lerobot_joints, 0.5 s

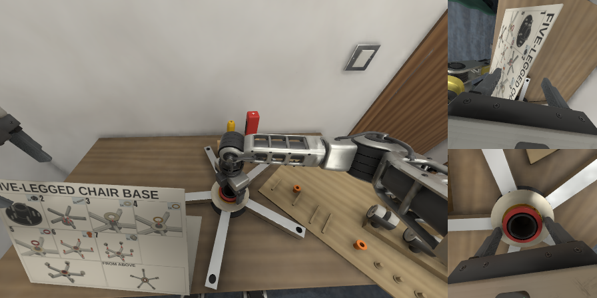R joints 68 19 -91 100 -113 86 138, 378 -21 63, 1 -1 -100, -83 -56 0, 90. L joints 104 93 -79 131 -74 109 137, 269 360 304, 0 0 -100, 99 12 0, 84. Torso joints 435. Base. Head 0 46. Camera 120 0 529, 69 0 -72, 0 -100 0
{"right_j1.pos": 67.8, "right_j2.pos": 19.0, "right_j3.pos": -90.8, "right_j4.pos": 99.9, "right_j5.pos": -112.7, "right_j6.pos": 86.2, "right_j7.pos": 137.7, "right_grip.pos": 81, "left_j1.pos": 103.7, "left_j2.pos": 93.4, "left_j3.pos": -78.8, "left_j4.pos": 131.2, "left_j5.pos": -73.7, "left_j6.pos": 109.1, "left_j7.pos": 137.5, "left_grip.pos": 76, "t1.pos": 435.1, "forward.pos": 0.0, "left.pos": 0.0, "turn_left.pos": 0.0, "pan.pos": 0.1, "tilt.pos": 46.0}

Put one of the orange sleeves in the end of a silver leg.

{"right_j1.pos": 70.5, "right_j2.pos": 28.3, "right_j3.pos": -87.3, "right_j4.pos": 107.2, "right_j5.pos": -108.3, "right_j6.pos": 88.3, "right_j7.pos": 134.5, "right_grip.pos": 81, "left_j1.pos": 103.7, "left_j2.pos": 93.3, "left_j3.pos": -78.7, "left_j4.pos": 131.3, "left_j5.pos": -73.6, "left_j6.pos": 109.1, "left_j7.pos": 137.6, "left_grip.pos": 76, "t1.pos": 435.1, "forward.pos": 0.1, "left.pos": 0.0, "turn_left.pos": 0.0, "pan.pos": 0.1, "tilt.pos": 46.0}
